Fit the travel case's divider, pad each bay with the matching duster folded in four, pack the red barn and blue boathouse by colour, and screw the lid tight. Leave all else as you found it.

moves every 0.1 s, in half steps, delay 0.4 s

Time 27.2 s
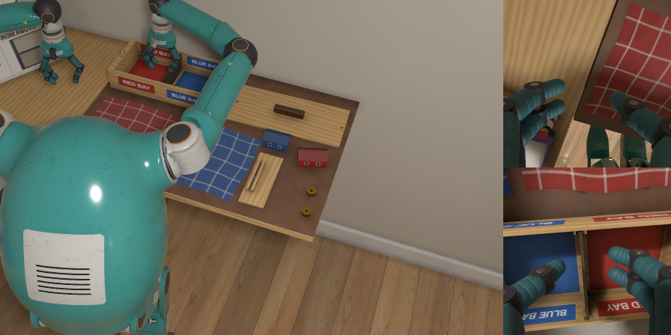C549 R438801621494600504406493533043t500469645i512529646m488530646e501750573 L374792594500600500600500494044t500532645i512470647m488470647e303743569

R443504403496502498500 L585520513500516500500
R443504403496502498500e466486510 L606524519500520500500
R443504403e457484511 L608524518500522500500
R445504402498502497500e448484513 L606522516499522498500
R441500403 L610524514499522498500e602512535
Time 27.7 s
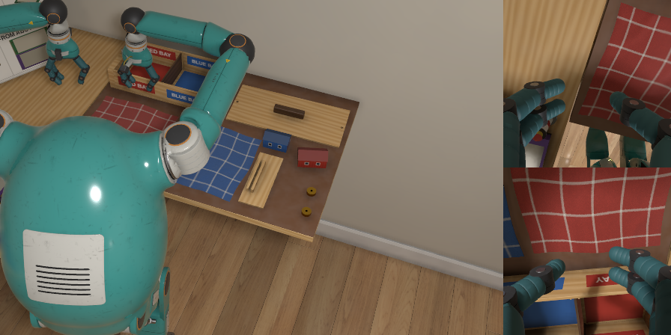C549 R423801594497600502406496535043t500469645i512530646m488530646e498747574 L383794595500600500599500488044t500532645i512470647m488470647e311744575

R442504402496502498500 L609524517502520499500e601512527
R448502410 L601520515502520499500e598506517
R467504443497500499500 L562516510e559510509
L521504503e516504502
R499500498 L500502500
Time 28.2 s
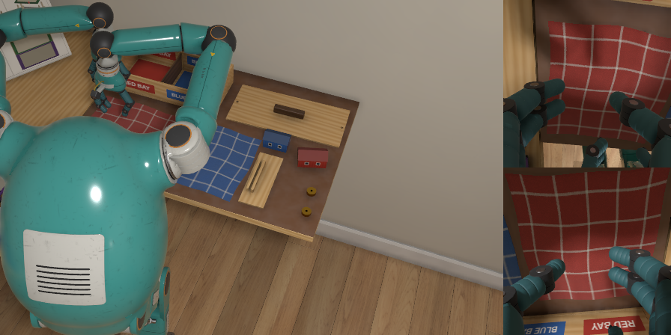C549 R408802567499600501407499537043t500469645i512530646m488530646e483742577 L412801600499600500595500468044t500531645i512470647m488470647e338748586

R501498502500500500500
R500508500 L500508500
R501538502 L501538502
R501572502 L501572502
R503588501 L501588502
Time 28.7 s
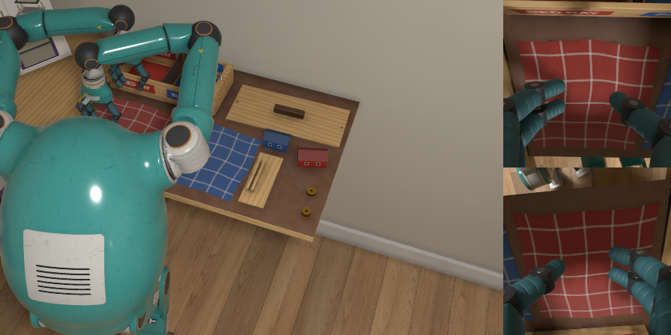C549 R404803560500600500407500537043t500469645i512530646m488530646e477741578 L420803601500600500593500464044t500531645i512470647m488470647e346749587

R501586502 L501586502
R501576502 L500576500
R502566499 L500564500
R502546499 L500546500
R500528500 L500528500
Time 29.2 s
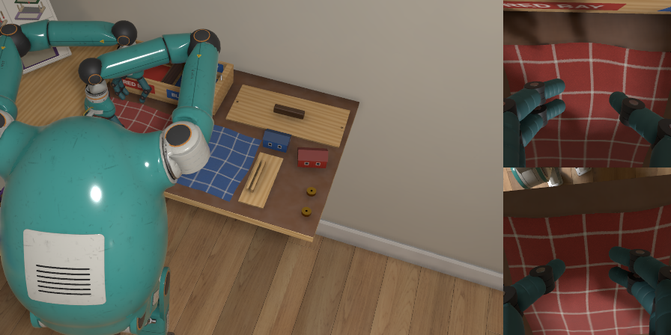C549 R404820560500600500407500537043t500469645i512530646m488530646e476752581 L421820601500600500593500463044t500531645i512470647m488470647e346758589

R500512500 L500514500
Ri500501501
Rm500501501
hold
hold
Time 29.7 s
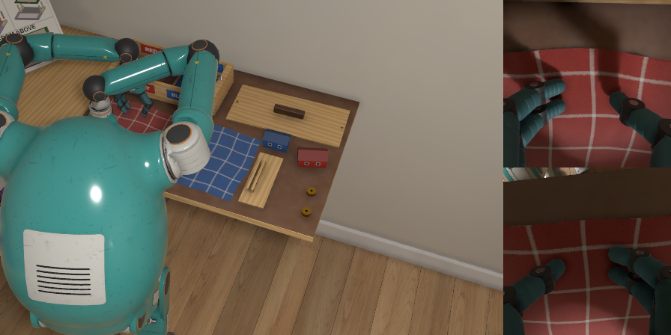C549 R404830560500600500407500537043t500469645i512529646m488529646e475759581 L421831601500600500593500463044t500531645i512470647m488470647e347764589

L500506500
Ri500502501 L500508500
Rm500502501 L500510500
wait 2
Rt500505500i500496500m500495500 L498508501t500495500i500505500m500505500
R500506500i500495500 L498506501
Rm500495500
R502504499t500505500i500495500m500495500 Lt500495500i500505500m500505500
Ri500495500m500495500 Li500505500
Rt500504500m500495500 Lt500495500m500505500
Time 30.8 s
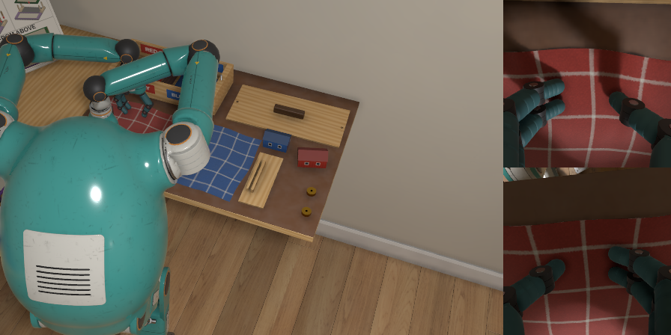C549 R404830560499600500407499537040t500471645i512528646m488528647e476759581 L421831601499600500593501464041t500529645i512471646m488471646e347764589

Rt500504500i500496500m500495500 L500504500t500496500i500504500m500504500
R501504502t500504500i500496500m500495500 Lt500496500i500504500m500504500
Rt500504500i500496500m500496500 Lt500496500i500504500m500504500
Rt500504500i500496500m500496500 Lt500496500i500504500m500504500
Rt500504500i500496500m500496500 Lt500496500i500504500m500504500
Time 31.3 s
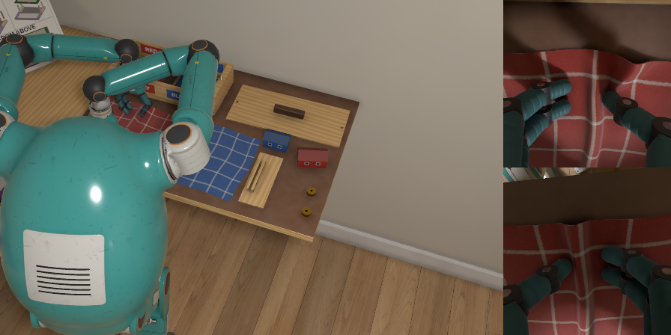C549 R404830560500600500407499537028t500476645i512522646m488521646e476759581 L421831601500600500593500463028t500523645i512477646m488477646e347764589

Rt500504500i500496500m500496500 Lt500496500i500504500m500504500
Rt500504500i500496500m500496500 Lt500496500i500504500m500504500
Rt500504500i500496500m500496500 Lt500496501i500504501m500504501
Rt500504501i500496501m500496501 Lt500496501i500504501m500504501
Rt500504501i500496501m500496501 Lt500496500i500504500m500504500
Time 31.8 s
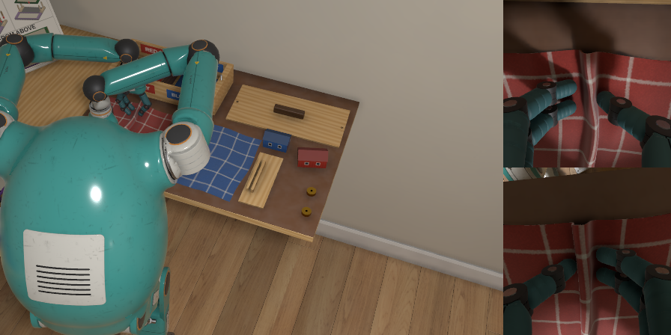C549 R404830560500600500407500537016t500482645i512516646m488515646e476759581 L421831601500600500593500463017t500517645i512483646m488483646e347764589

Rt500504500i500496500m500496500 Lt500495500i500505500m500505500
R502504499t500505500i500495500m500495500 Lt500495500i500505500m500505500
Rt500505500i500495500m500495500 Lt500495500i500505500m500505500
R500502500t500505500i500495500m500495500 L498502501t500495500i500505500m500505500
R500500500t500501500i500495500m500494500 Lt500495500i500505500m500506500
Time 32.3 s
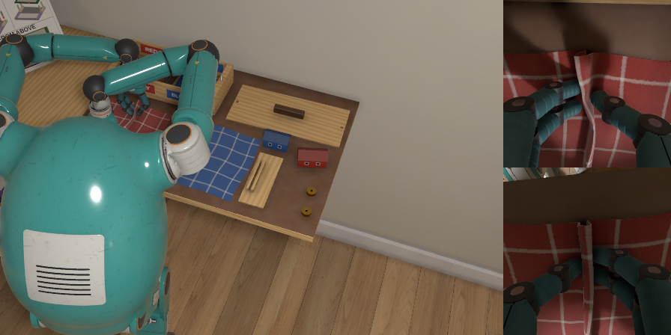C549 R404830560500600500407500537005t500488646i512510647m488510647e475759581 L421831601500600500593500463006t500511646i512488647m488488647e347764589

R500500500i500494499m500494499 L498500501t500499500i500506500
R500498500t500508496i500494497m500494497 Lt500499499i500507499m500502499
Rt500520490i500487493m500487493 L500498500t500486493i500510495m500511495
R500492500t500529483i500480488m500480488 L500494500t500475486i500517490m500519490
R500484500t500530481i500478487m500477487 L500486500t500468480i500523486m500524487
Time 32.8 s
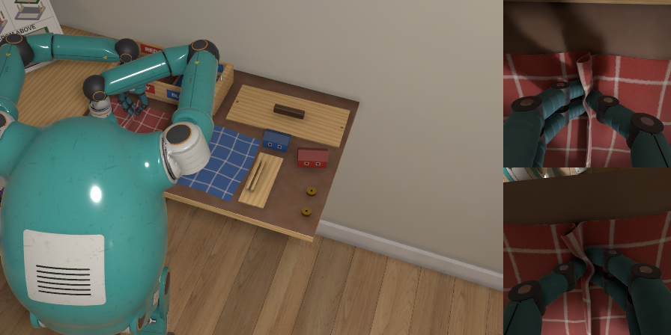C549 R404830560500600500407500537000t500490647i512505648m488505648e475759581 L421830601500600500593500463000t500507647i512493648m488492648e346764589

R502464499e502470496 L500464500
R503444498 L503442501
R509432496 L512432497m500524487
R518432491 L519432492
R526430488 L527430490
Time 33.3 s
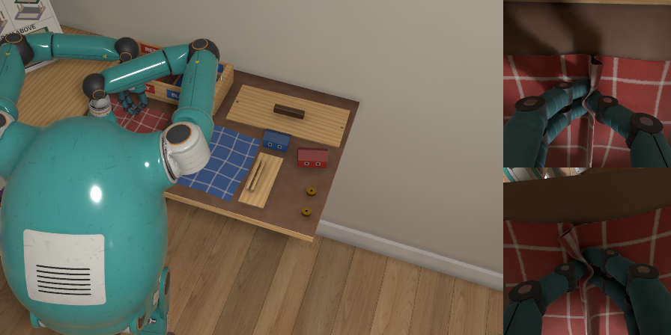C549 R404827560500600500407500537000t500493645i512503646m488504647e476755581 L421828601500600500593500463000t500506646i512496647m488494647e346762589

R532430486 L533430488
R533430485 L534430487
R530436487 L533434488
R519460492 L519460492
hold
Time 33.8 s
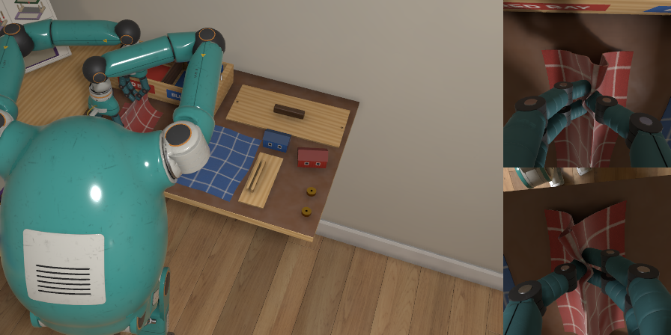C549 R409809558500600500407500537000t500493645i512503646m488504647e482744578 L425810599500600500593500464000t500506646i512496647m488494647e351752588

hold
hold
L501500502
hold
hold
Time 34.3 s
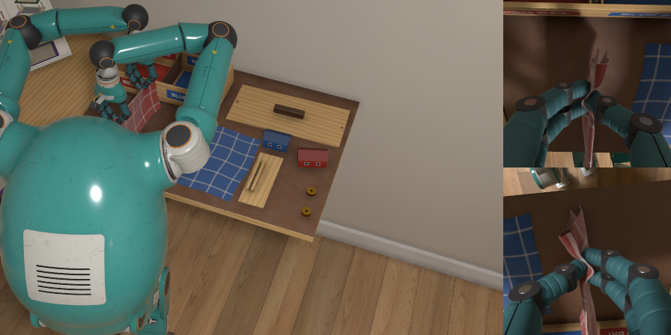C549 R414798556500600500407500537000t500493645i512503646m488504647e487739576 L430799597500600500593500464000t500506646i512496647m488494647e356747587

hold
hold
hold
hold
hold
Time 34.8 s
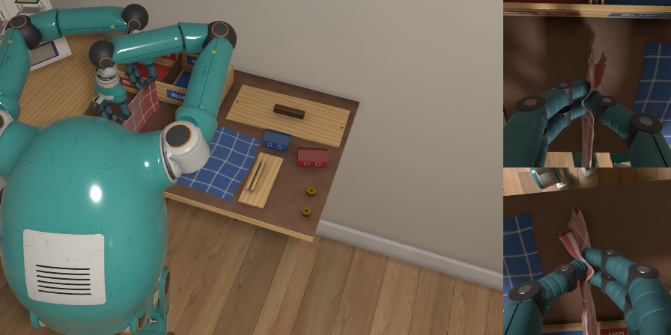C549 R414798556500600500407500537000t500493645i512503646m488504647e487739576 L430799597500600500593500464000t500506646i512496647m488494647e356747587

hold
hold
hold
hold
hold
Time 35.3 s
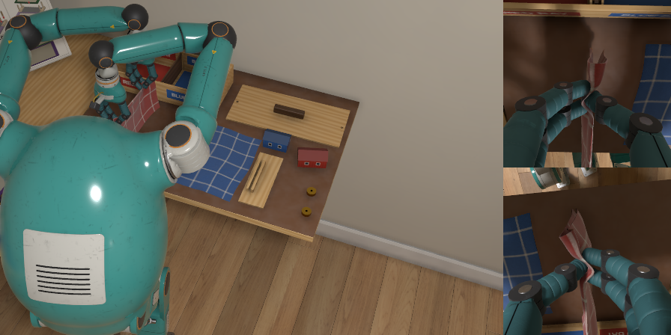C549 R414798556500600500407500537000t500493645i512503646m488504647e487739576 L430799597500600500593500464000t500506646i512496647m488494647e356747587

R477518508 L475518509
R452534518e454514514 L453536519e453514502
R441544522 L440544525
R442544524 L442542524
R447546521 L447546521
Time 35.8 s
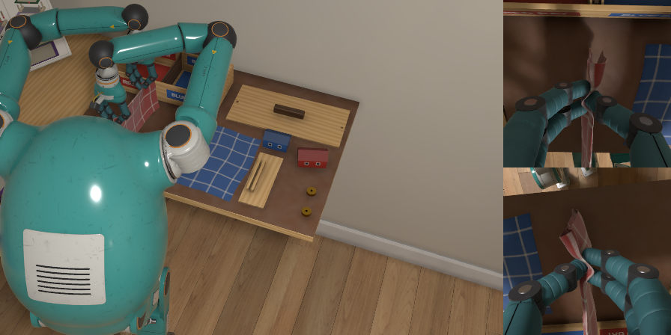C549 R414798557500600500407500537000t500493645i512503646m488504647e485740576 L430799597500600500593500464000t500506646i512496647m488494647e354748587

R448550520 L450550519
R448552520 L451552520
R451554520 L451552520
R453554519 L453552519
R454552518 L454550518
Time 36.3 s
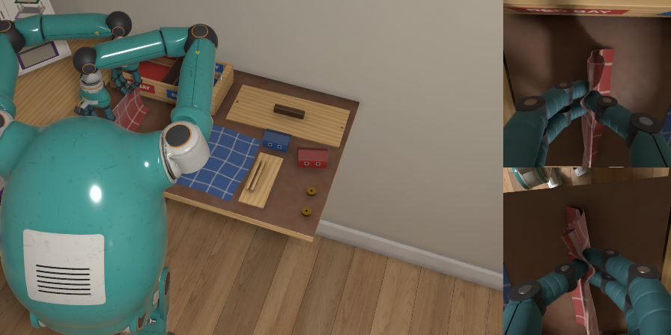C549 R399810562500600500407500537000t500493645i512503646m488504647e471747580 L415811603500600500593500464000t500506646i512496647m488494647e340754588

R458546516 L462544515
R467536512 L470536513
R483520507 L483520507
hold
L500500500
